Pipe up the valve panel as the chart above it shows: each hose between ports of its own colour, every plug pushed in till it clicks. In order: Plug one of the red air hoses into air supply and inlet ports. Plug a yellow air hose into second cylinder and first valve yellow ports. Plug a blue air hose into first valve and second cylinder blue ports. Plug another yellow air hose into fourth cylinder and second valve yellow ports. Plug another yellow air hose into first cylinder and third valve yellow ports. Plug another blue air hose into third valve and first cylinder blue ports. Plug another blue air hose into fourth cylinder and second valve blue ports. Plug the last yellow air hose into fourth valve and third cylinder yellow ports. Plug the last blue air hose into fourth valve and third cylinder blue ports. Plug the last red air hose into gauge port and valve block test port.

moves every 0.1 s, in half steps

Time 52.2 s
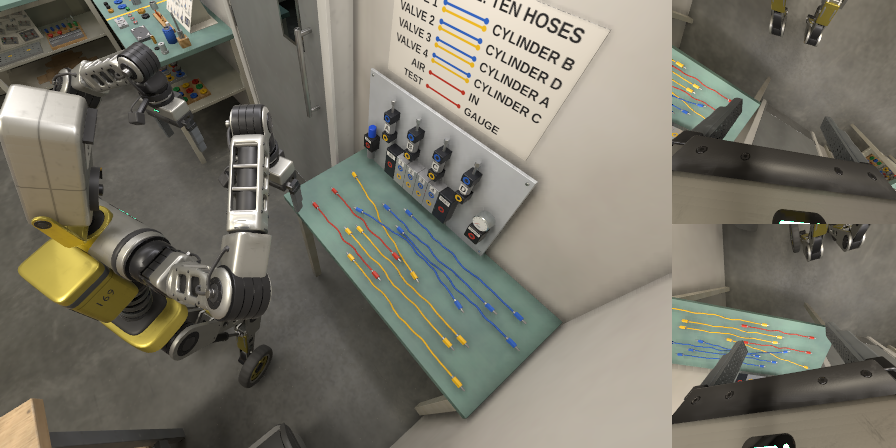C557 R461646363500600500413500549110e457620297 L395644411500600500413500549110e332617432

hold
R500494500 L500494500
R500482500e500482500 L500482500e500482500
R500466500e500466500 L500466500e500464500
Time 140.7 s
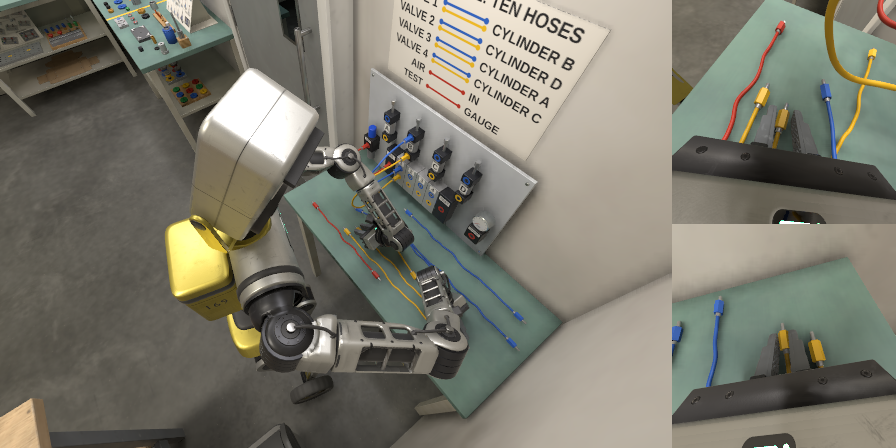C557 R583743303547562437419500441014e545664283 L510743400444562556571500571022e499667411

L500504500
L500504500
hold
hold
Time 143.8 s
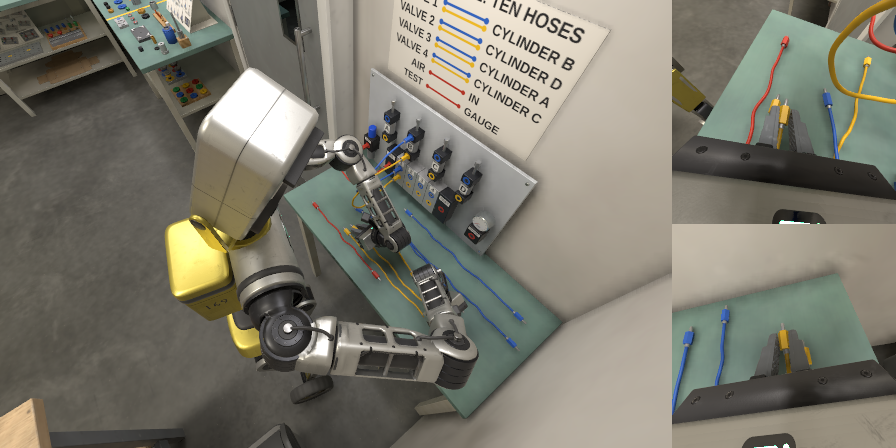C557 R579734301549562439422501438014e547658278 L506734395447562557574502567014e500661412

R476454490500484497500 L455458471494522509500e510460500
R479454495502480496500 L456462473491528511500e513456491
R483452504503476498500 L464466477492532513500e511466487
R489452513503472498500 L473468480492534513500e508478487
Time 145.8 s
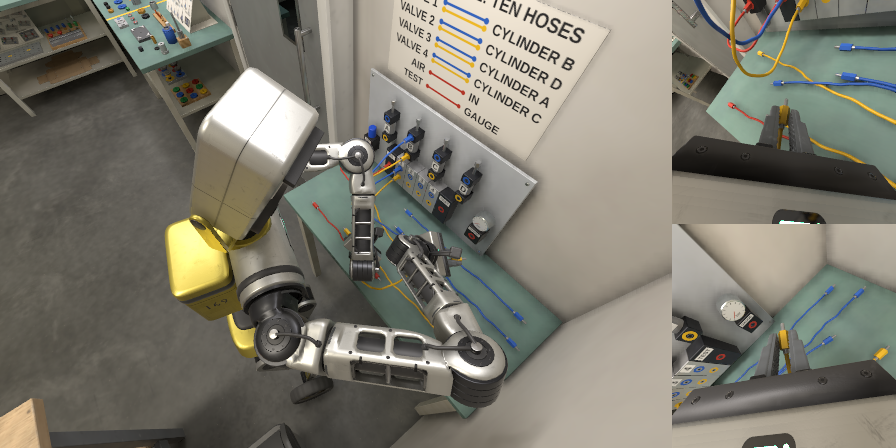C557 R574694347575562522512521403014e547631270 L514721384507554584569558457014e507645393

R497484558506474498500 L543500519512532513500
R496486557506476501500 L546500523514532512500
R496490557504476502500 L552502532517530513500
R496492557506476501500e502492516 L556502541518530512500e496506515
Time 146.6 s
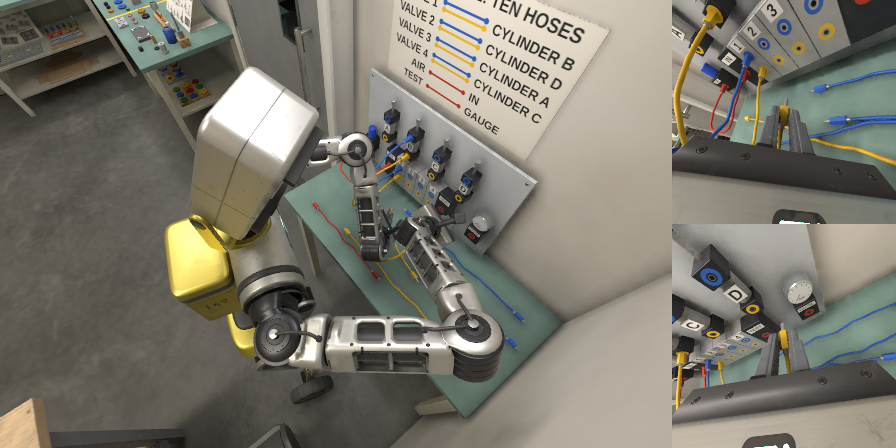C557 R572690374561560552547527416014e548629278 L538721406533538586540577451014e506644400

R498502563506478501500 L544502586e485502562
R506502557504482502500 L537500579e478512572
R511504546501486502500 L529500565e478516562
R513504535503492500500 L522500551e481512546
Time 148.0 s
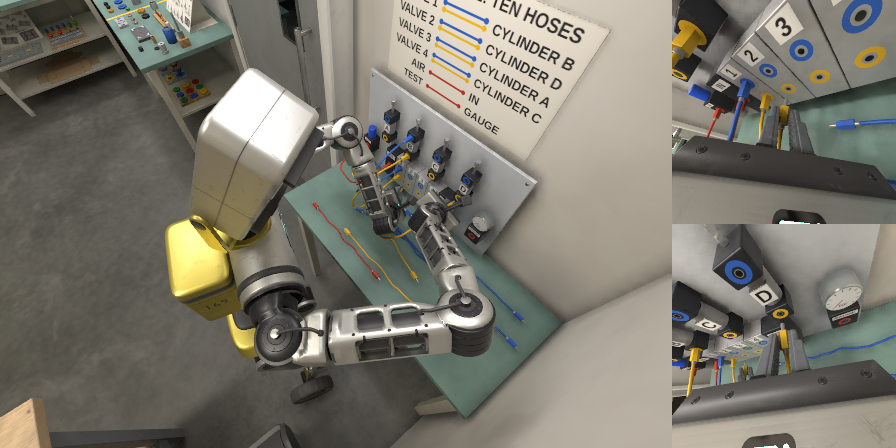C557 R576692388552559562557529424014e548631288 L547722426534538586539578451014e500648419

R515498511 L517498510e494510509
R517500513 L518498512e492514513
R514500512 L514500512e494510509
R514498510 L514500510e496510505
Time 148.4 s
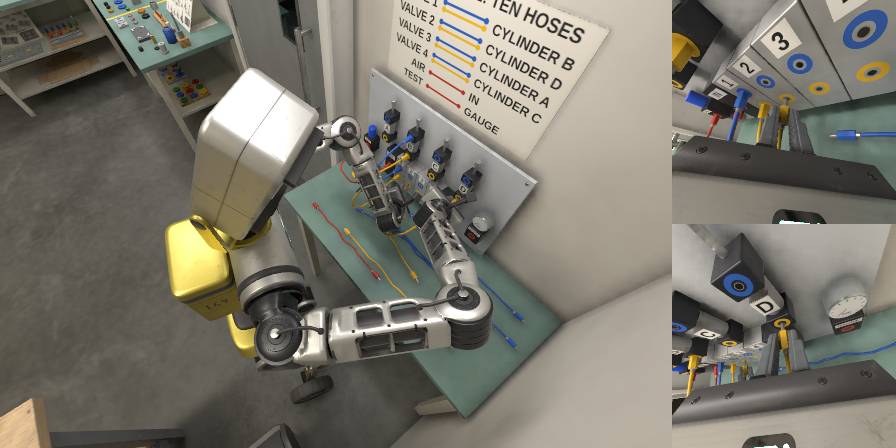C557 R579691391552559562557529424014e548631290 L551721429534538586539578451014e499650421

R513500508 L513500508e496510505
R509498506 L507500507
L506500505502502499500
hold
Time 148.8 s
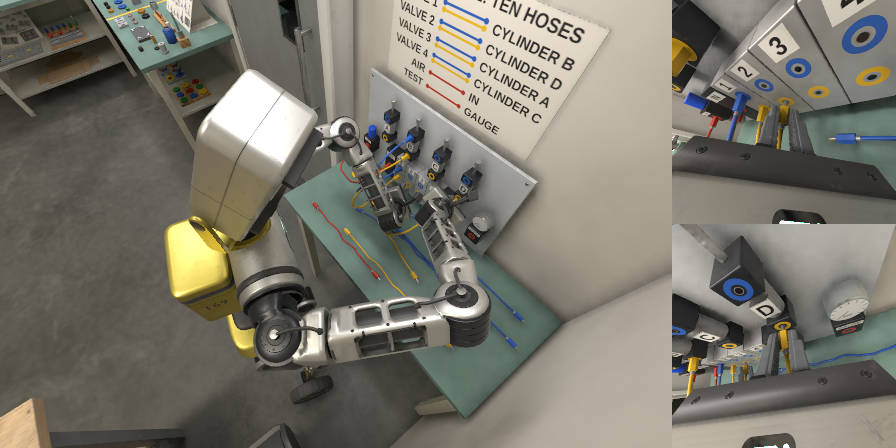C557 R580692391552559562557529424014e548631291 L552721429534537586538578451015e498651421

R507500503
R508500504 L506500505
R515498507 L513498511
R523496511 L520498518e496508505
R525496511 L518498519e493512510
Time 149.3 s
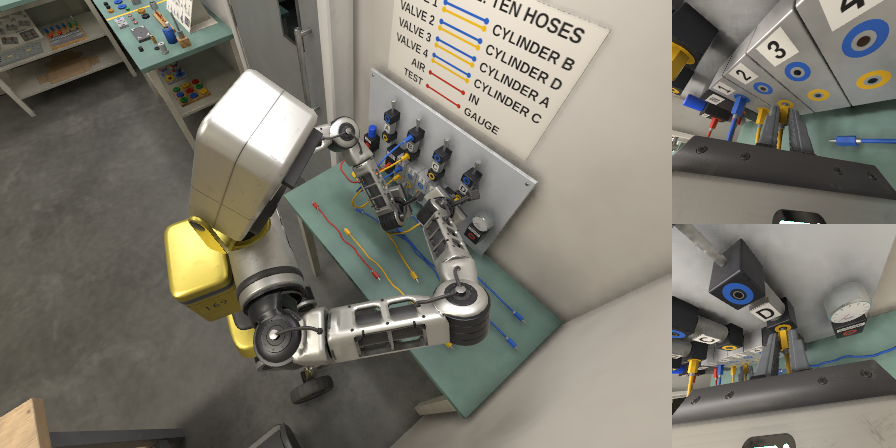C557 R581692392551560562558530424014e548631292 L553721430534538586538578451015e498652422

R529496513 L521498522e493510510
L521498522
R519496506 L513498515
R511498505 L507498510
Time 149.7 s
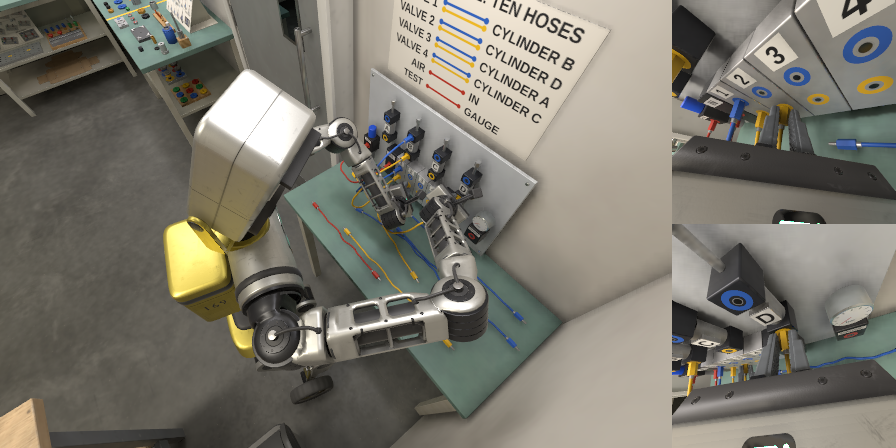C557 R582692393550561562558530424014e548630293 L554721431534538586538578450015e497654423

R503498500 L502498503
L501498502
R503498500 L501498502502500499500
hold
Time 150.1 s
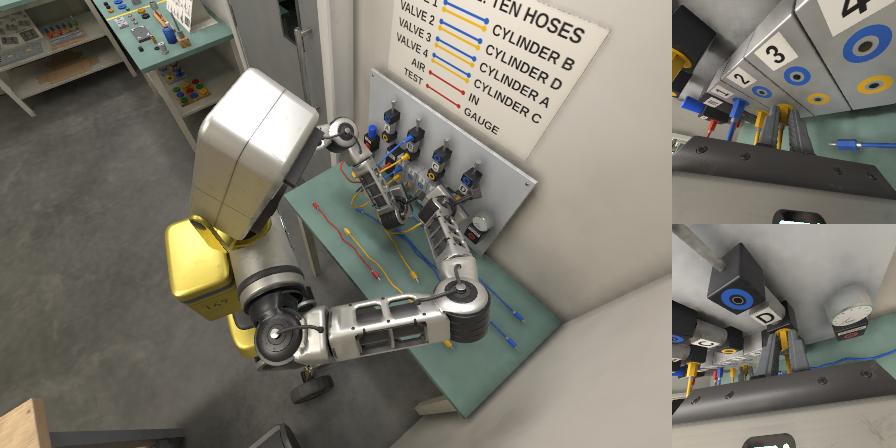C557 R582692393552560562557529424014e548631293 L554721431534538586538578451015e497654423

hold
R503498500502502499510 L501498502502500499510
hold
hold
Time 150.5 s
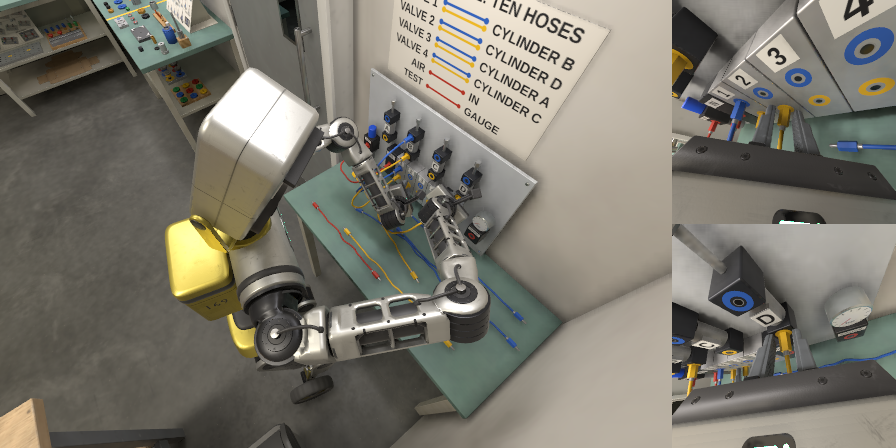C557 R582691393552559562557530423024e548631293 L554721431534537586538578451025e497653423

hold
L500502500
hold
hold
hold
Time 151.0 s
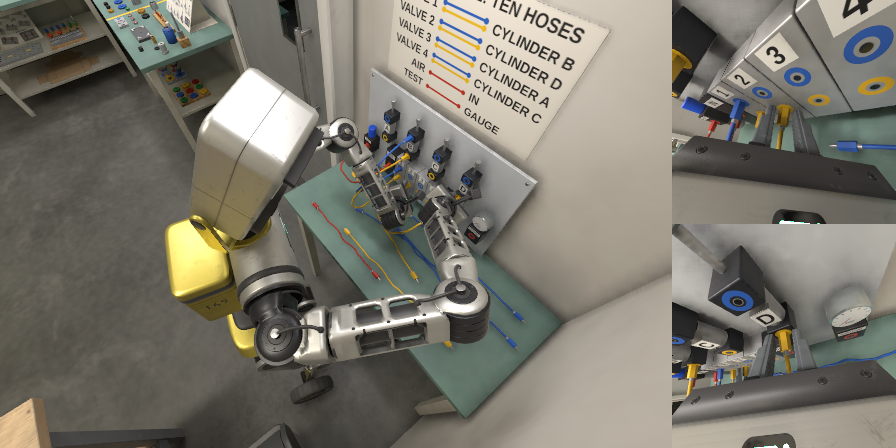C557 R582691393552559562557530423024e548631292 L554721431534537586538578451025e497654423

R481488477 L480474475
R463474452500502500500 L461448452
R462468436499506498500 L460426450
R471474432499510498500 L464416464
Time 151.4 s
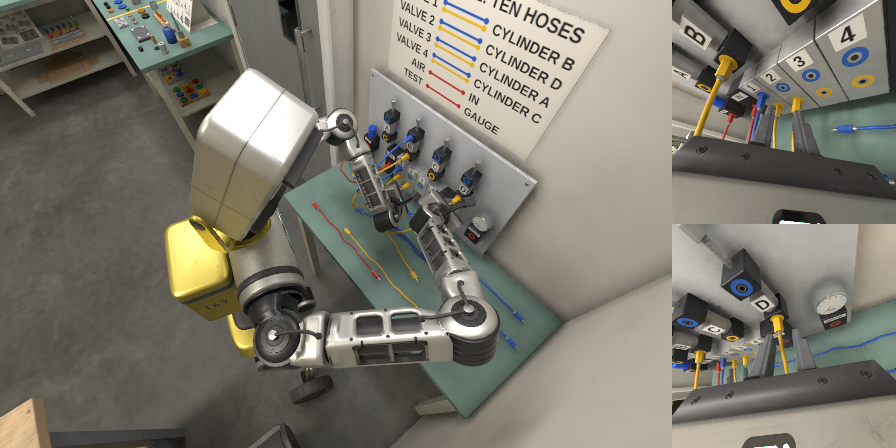C557 R575686382555559560555529422024e548628284 L547709422535537586538578451025e497648424

R483480428498514501500 L469412473
R489484422498518501500 L466414473e498436501
R492490420497522500500 L455426468500496500500e504424485
R496496422497524500500 L444444459499494498500e510430469
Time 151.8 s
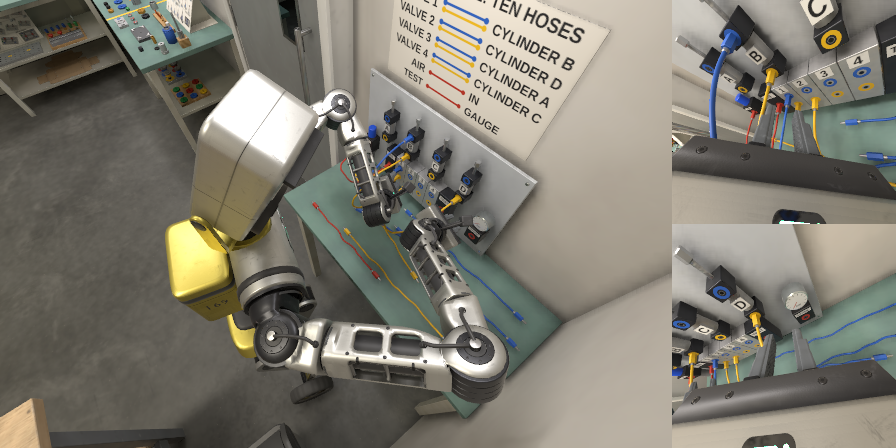C557 R573683365562559551543528414024e546626271 L538692415534538586539578451025e497634425

R500502428496524498500 L431468451495488496500e515442455
R504508433494524499506 L422486445491482494500e518452443
R505516438494526499500 L420496444490476493500e519464437
R505522445494526499500 L425502443487470489506e517476438
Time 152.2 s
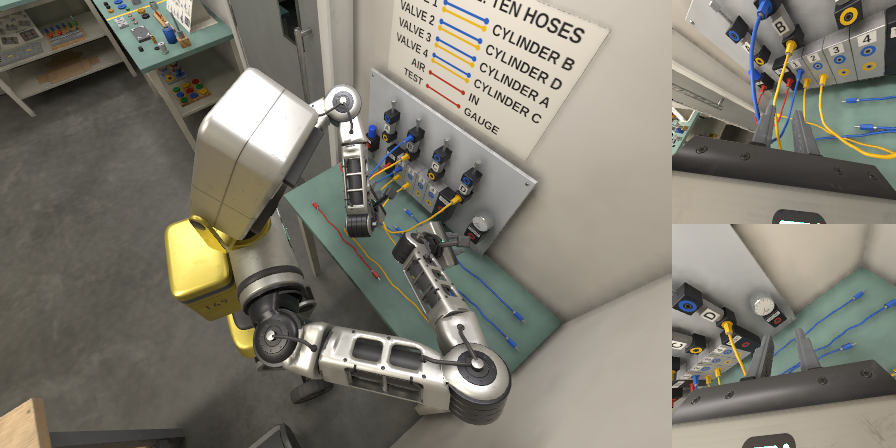C557 R573686351571560536526525407030e545626265 L521689403524542588550572452025e500623413

R507528451494526499500 L434508449488468487500e514482441
R509534454494528499500 L443514455488468487500e512488447
R509538457494528499500 L455520461487468485500e508486450
R510540459493528500500 L462526468488468484500e506488454
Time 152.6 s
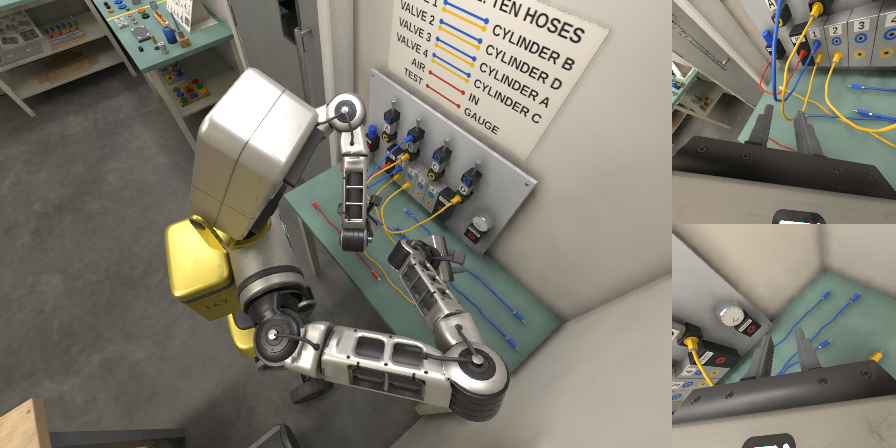C557 R575693341577561518507521402030e546629266 L510693394509548587568561459031e503619402

R509540461493528500500 L467530477490468483500e505500469
R509542461493530500500 L471532484490468483500
R508542463493530500500 L474536491490468483500
R508542463493528500500 L476538497493468483500
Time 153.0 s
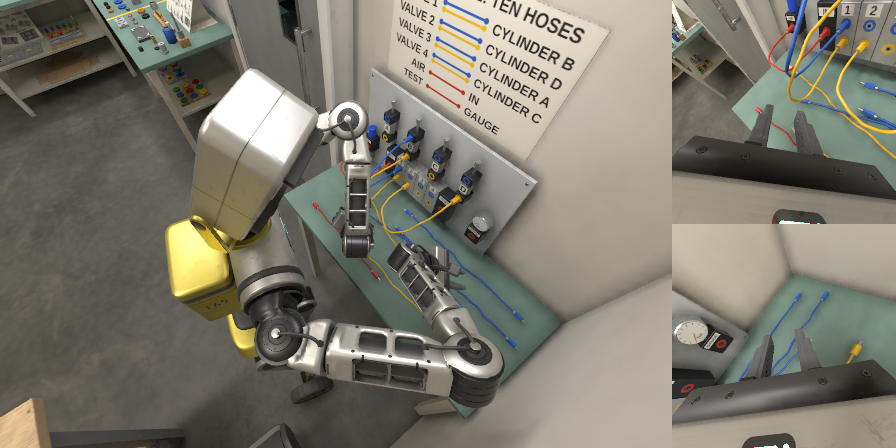C557 R577702332579561497485516402030e548635271 L504700391495554584584548474031e504622398

R504538460494526502500 L481538504496468483500
R501536460494526502500e503518515 L483540507497470482500
R501534460494526502500 L487542509497470482500
R499532461496526501500 L488542511497468482500
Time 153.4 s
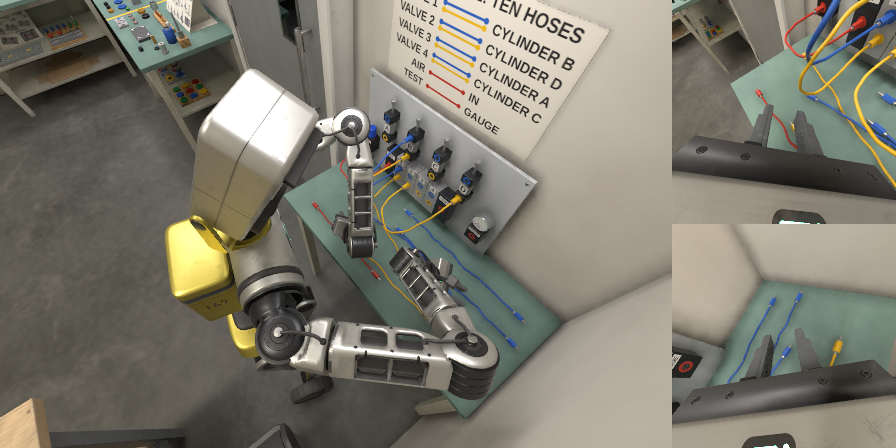C557 R578710323576562479465511407030e548639273 L500709392482557580593536495031e505628401

R497532461496526501500 L491540509499468481500
R494530460494526502500 L493540507500468483500
R492530461495524503500 L496540508501468484500e500536520
R492528464497524502500 L497540507503468483500
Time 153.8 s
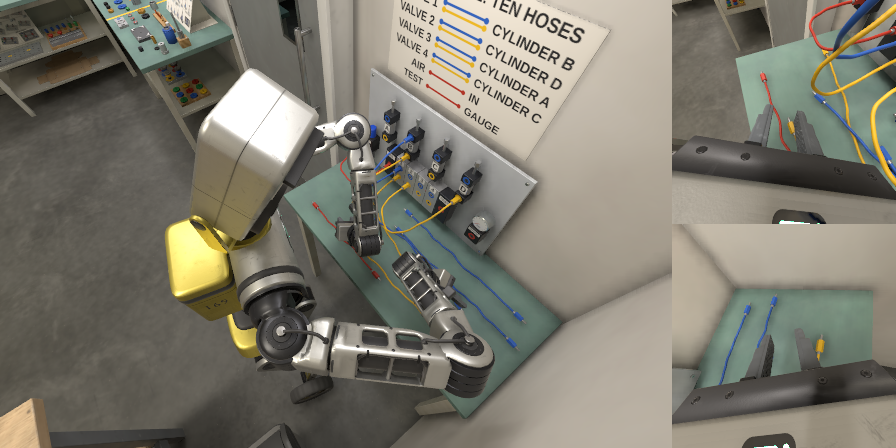C557 R576717315569562463448507415030e548645274 L499718394471560575595523519031e505635405

R490530465497526502500 L497540507503468483500
R490530468495526503500 L497540507504468485500
R490532468495524503500 L499540506507468485500
R490534468495524503500 L500542507507468485500
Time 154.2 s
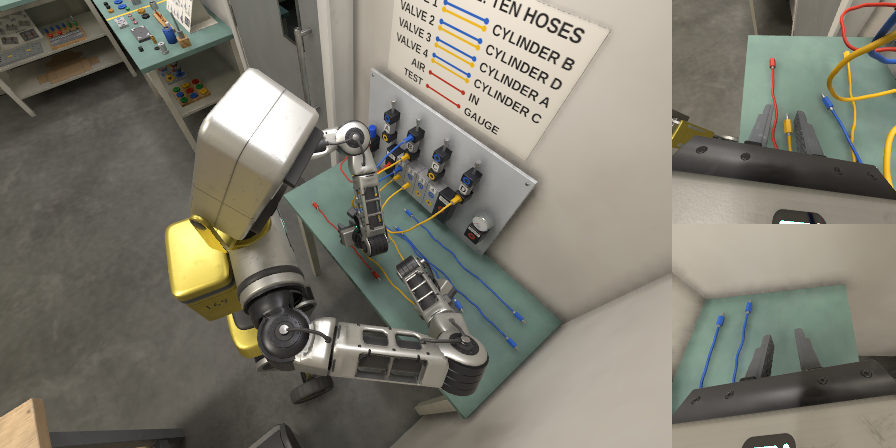C557 R574724307559562448432503427030e548650275 L499727396460561568590510543031e505642407

R490536473495524503500 L501538509505472487500
R489538478497522502500 L503534510506474488500
R492538481497518502500 L505528511506480491500
R495534486500512503500 L507520510503486493500
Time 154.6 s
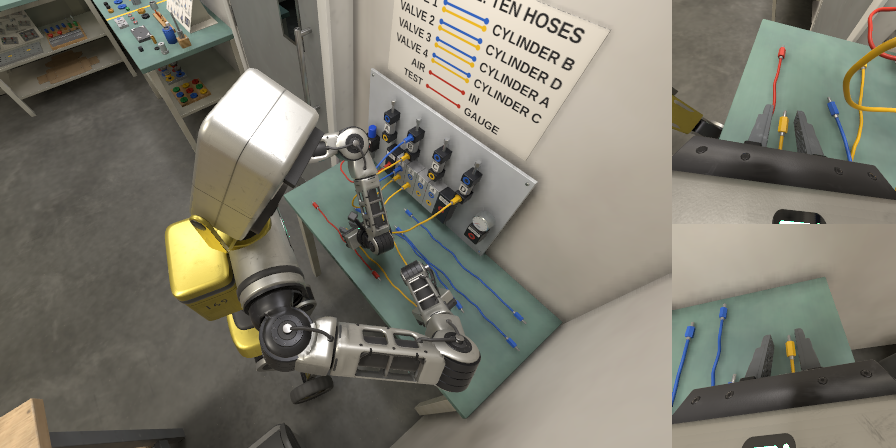C557 R572732302549561438422500438030e547657277 L499734398453561563581501559031e504648408

R497526492501506502500 L506512505e493518515
R498518497500502500500 L504506502502498499500e494518512
R498510501
R501502502500500500500
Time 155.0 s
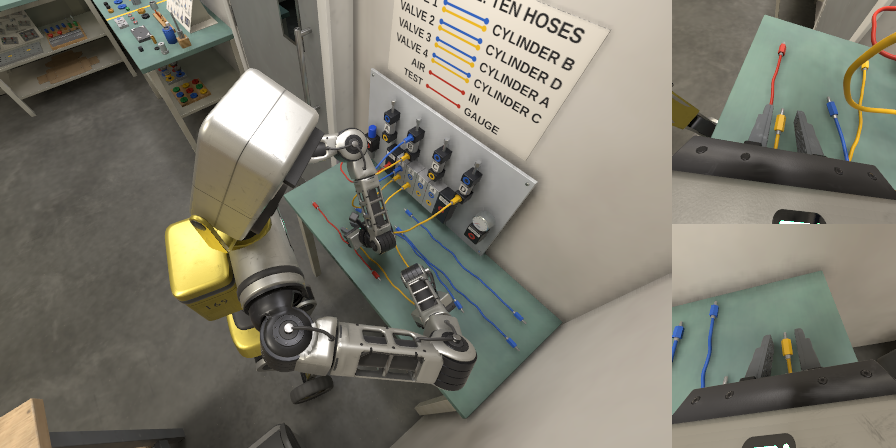C557 R572736302548562437420500439030e547659278 L500736399452561563580500561031e503651410

R500500500
hold
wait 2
R501516502500502500494 L500516503500502500491
R501530502500504500500 L500532503500504500500
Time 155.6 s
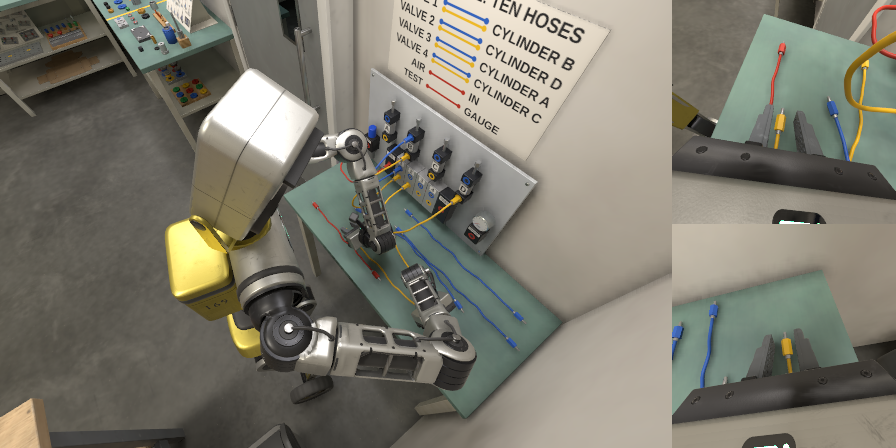C557 R572737302547562437420500440024e546660279 L500737399453562563580500560021e503652410

R501532502500504500500 L500534500
R502524499e498510514 L500526500e494526499
R500518500 L500518500e491522509
R500510500 L500512500e493518507
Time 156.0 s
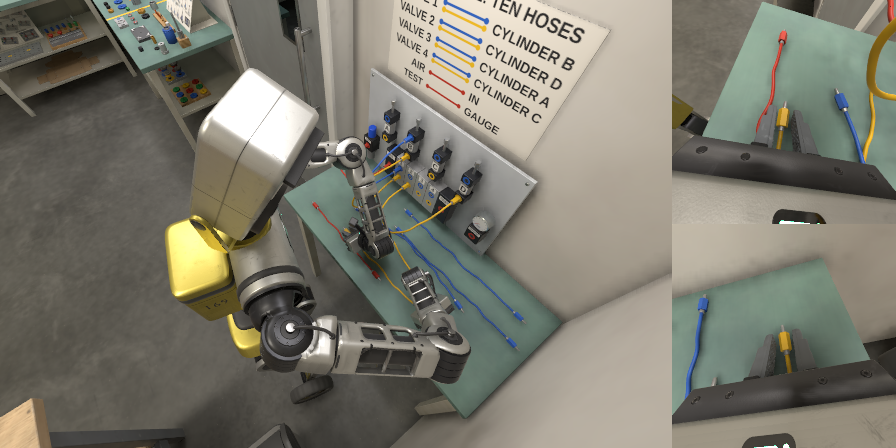C557 R572743302546561436419500441024e546663281 L500743399453561564581500559022e502658409

R500506500
hold
hold
hold
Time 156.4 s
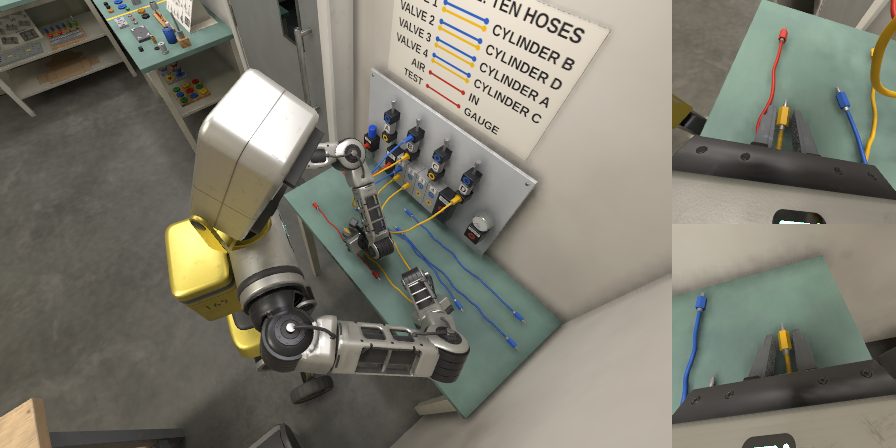C557 R572744302546562436419500441024e546664282 L500744399453561564581500559022e502659409

R500500500500500500475 L500500500500502500478
hold
hold
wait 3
R491470504502496499500 L495474503498502501500
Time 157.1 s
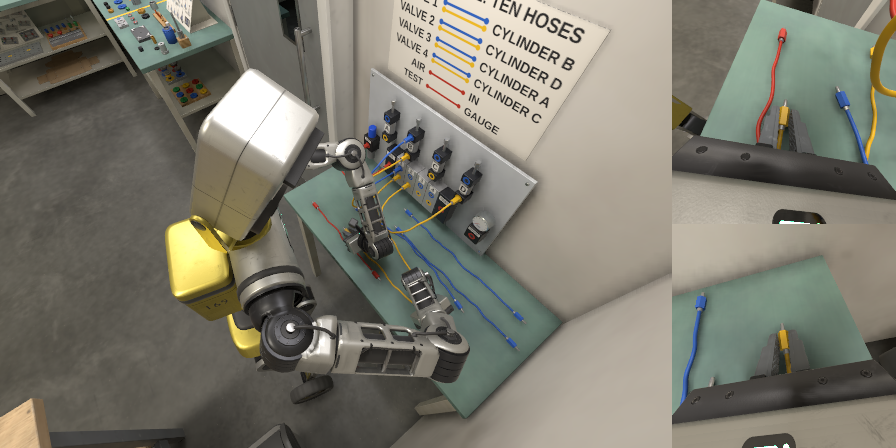C557 R572744302546562436419500441014e546664282 L500744399454561564581500558015e502659409

R479442508502492496500 L489448508498506501500
R469436515504484495500 L480442514497512502500
R462442522504478495500 L475450523498518504500
R457446533505474494500 L472458533496522505500
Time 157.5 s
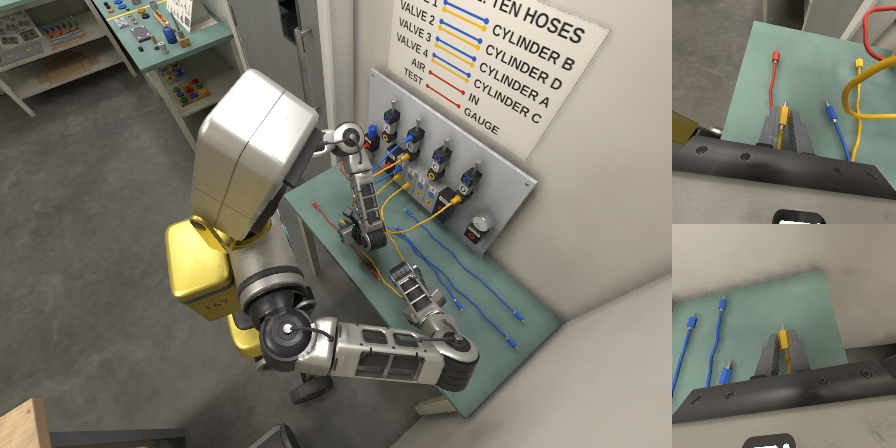C557 R566731305555562444427504432014e547657277 L496732402459562567586502551015e501650416

R454450543509468491500 L468462538496524505500
R451454552509466491500e505480521 L467466540496526505500
R450456560509466491500e505480538 L471470543497526507500
R447458567510468493500 L473472544496526508500
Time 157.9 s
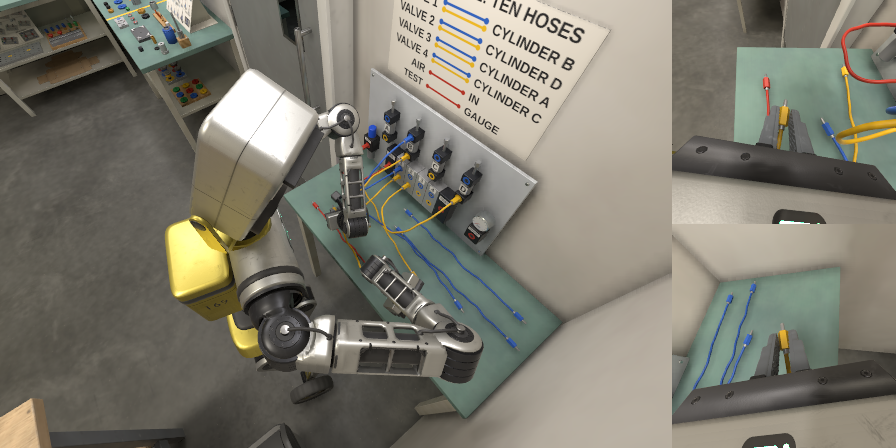C557 R555720317571561465447514416014e548652282 L489725411470563572594507533015e498641424

R445460574511468495500 L474474543495526506500
R443462578514468495500e497472576 L477478541496524505500e481462526
R440462582512468496500e493446596 L482480540497524507500
R439464583510468497500e482438609 L487482541497524507500
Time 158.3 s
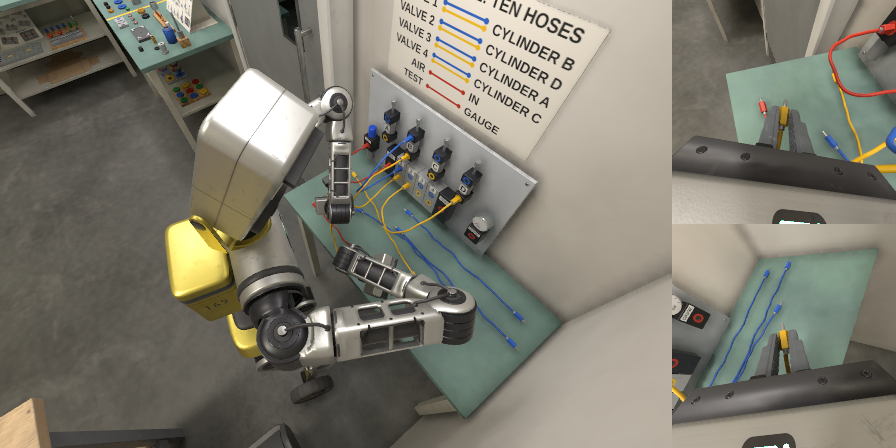C557 R542711334579560489470524408014e547646298 L484719420482564574598513513015e493633430

R437464584510468497500e468432606 L490486541497524507500e468484538
R437464584512468499500e463442593 L495486541497522507500e456492549
R440466587513470501500e466464569 L502484540497524507500e454494545
R444468587513468501500 L509484540499526506500e453490544
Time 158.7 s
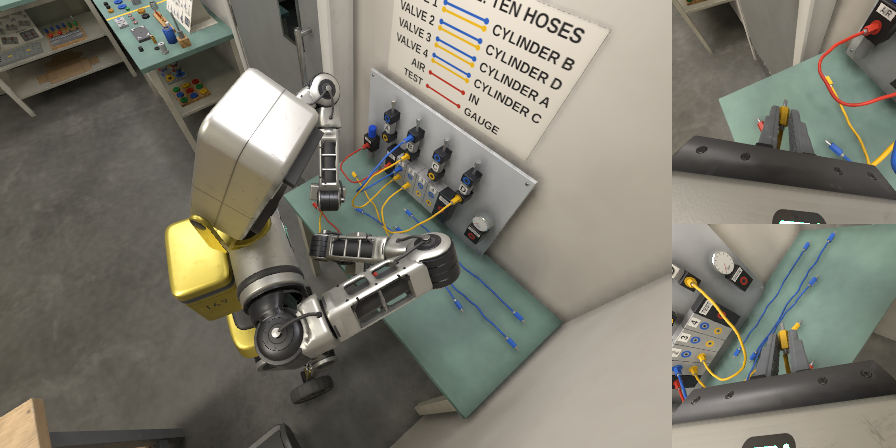C557 R528703353580559514492532406014e540634318 L483716429492566575598518495015e484630440

R450468588513466501500 L515484541501526504500e452490539
R457470587513466501500 L520482542501526504500e445492540
R467474588514466502500 L527480542502528506500e440494540
R482480584514464502500 L535478539503530505500e437496540
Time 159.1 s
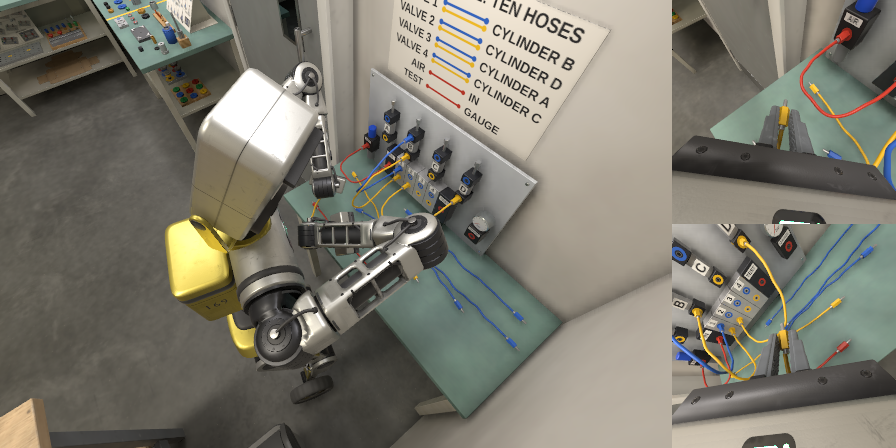C557 R518697372573557539516541410014e535629325 L488712439505565576594522475015e472628449

R497486581512464503500 L541474537504530502500e440494530
R520494579513466505500 L546470533504530502500e441488527
R539502575513468505500 L550468528504532502500e445488522
R556512568511470505500 L553468523504532502500e448498517
